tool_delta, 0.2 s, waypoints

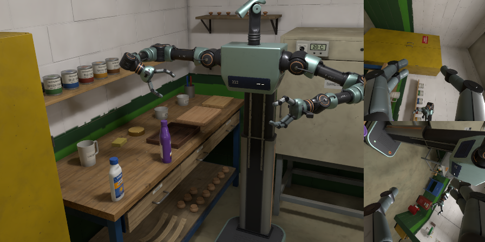R -100 467 1788, 83 56 -4, 55 -78 31, 108, tips 0 -63 145, 12 62 147, -12 62 147. L 357 482 1325, -90 1 -43, 2 -100 -6, 66, tips 0 42 146, 12 -41 147, -12 -41 147. Camera 947, -1 35 94, 100 4 0

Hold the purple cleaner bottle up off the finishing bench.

R517474509483493537501t500500500i500500500m500500500 L511487506502519486499t500500500i500500500m500500500
